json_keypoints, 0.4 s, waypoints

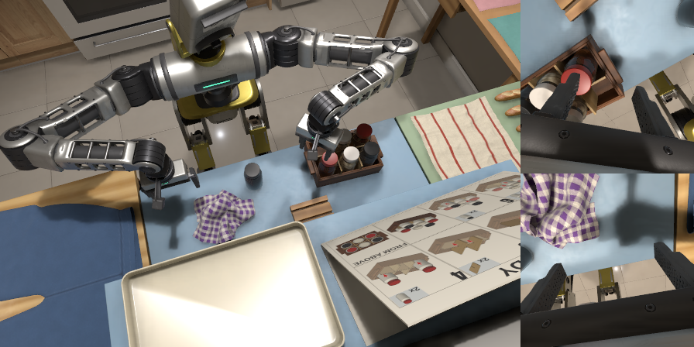R 327 -187 981, 0 0 -100, 0 -100 0, 110. L 331 215 988, 0 0 -100, -73 -68 0, 66. Base. Camera 713 -22 1849, -38 7 -92, 28 96 -4
{"right": {"points": [326.5, -187.4, 1101.4, 326.6, -122.4, 981.4, 326.5, -252.4, 981.4]}, "left": {"points": [330.8, 215.7, 1107.9, 299.6, 186.1, 988.0, 362.4, 244.9, 987.9]}, "base": [0.0, 0.0, 0.000]}

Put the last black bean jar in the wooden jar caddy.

{"right": {"points": [326.6, -187.6, 1101.4, 326.6, -122.5, 981.4, 326.6, -252.5, 981.3]}, "left": {"points": [312.9, 61.8, 1104.6, 281.2, 30.7, 984.6, 344.8, 93.0, 984.7]}}
